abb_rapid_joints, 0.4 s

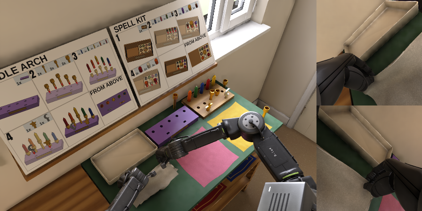R joints 99 25 -117 90 67 -55 76, 592 -83 41, -12 0 -99, 99 1 -12, 0, tips 13 38 102, 17 49 105, 4 48 105, -11 42 103, -23 44 92. L joints 96 29 -113 91 64 -59 75, 589 98 40, -12 0 -99, -99 -1 12, 0, tips 13 -41 101, 18 -48 105, 5 -46 104, -11 -43 102, -23 -44 91. Torso joints 648. Base. Camera 112 346 1091, 53 -45 -72, -64 -77 0
T_ROB_R: MoveAbsJ [98.9,25.4,-117.0,90.0,66.5,-55.4,75.9], vmax, fine, tool0;
T_ROB_R: g_MoveTo 0.0;
T_ROB_R: Set_thumb [13.2,37.9,102.2];
T_ROB_R: Set_index [16.9,49.3,105.3];
T_ROB_R: Set_middle [3.5,48.4,105.2];
T_ROB_R: Set_ring [-10.8,42.5,102.7];
T_ROB_R: Set_little [-23.5,43.9,92.1];
T_ROB_L: MoveAbsJ [95.8,29.0,-112.5,91.5,64.1,-58.6,74.7], vmax, fine, tool0;
T_ROB_L: g_MoveTo 0.0;
T_ROB_L: Set_thumb [13.1,-40.8,100.8];
T_ROB_L: Set_index [18.2,-48.4,105.1];
T_ROB_L: Set_middle [4.9,-45.6,103.9];
T_ROB_L: Set_ring [-10.7,-42.7,102.2];
T_ROB_L: Set_little [-23.3,-43.9,91.2];
Set_torso [647.7];
Set_base [0.0,0.0,0.0];

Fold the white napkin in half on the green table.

T_ROB_R: MoveAbsJ [96.0,22.6,-116.2,81.7,70.7,-53.8,69.5], vmax, fine, tool0;
T_ROB_R: Set_thumb [19.1,70.8,79.1];
T_ROB_R: Set_index [16.8,26.5,94.1];
T_ROB_R: Set_middle [4.0,36.1,98.9];
T_ROB_R: Set_ring [-10.8,42.3,102.6];
T_ROB_R: Set_little [-23.3,44.8,92.1];
T_ROB_L: MoveAbsJ [94.1,25.9,-113.0,83.2,68.8,-55.7,68.9], vmax, fine, tool0;
T_ROB_L: Set_thumb [19.0,-68.9,80.2];
T_ROB_L: Set_index [16.2,-25.4,94.0];
T_ROB_L: Set_middle [4.4,-36.0,98.9];
T_ROB_L: Set_ring [-10.7,-41.7,102.2];
T_ROB_L: Set_little [-23.1,-44.8,91.2];
Set_torso [646.5];
Set_base [0.0,0.1,0.0];
